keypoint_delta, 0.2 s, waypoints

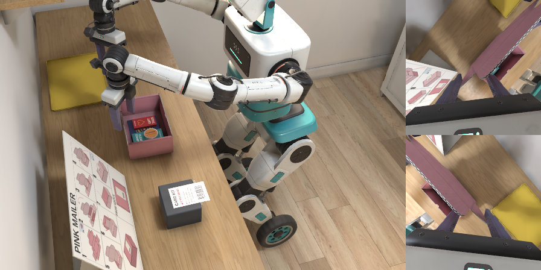R -307 993 1269, 4 99 -13, -82 11 56, 70. L -241 992 1039, -4 99 14, 41 -11 90, 70. Base. Camera 1199, 1 72 70, 100 -1 0

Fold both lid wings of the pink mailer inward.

R500501499490499494511501505 L499501502489500498513500499 B500500500
